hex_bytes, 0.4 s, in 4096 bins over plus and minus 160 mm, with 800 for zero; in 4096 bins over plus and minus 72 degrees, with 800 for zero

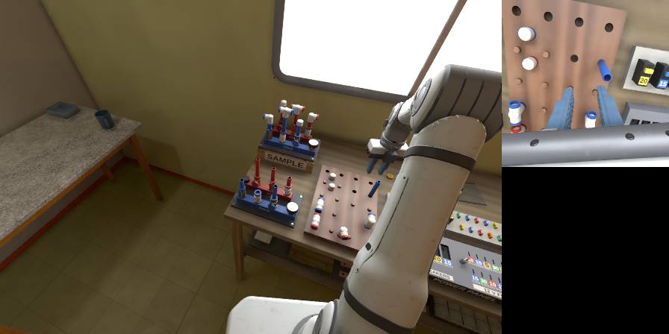R 444 596 562, -1 100 -1, 99 1 -14, 29. Base. Camera 743, 0 72 70, 100 0 0

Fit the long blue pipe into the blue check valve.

81093C967800800800BC8800800800
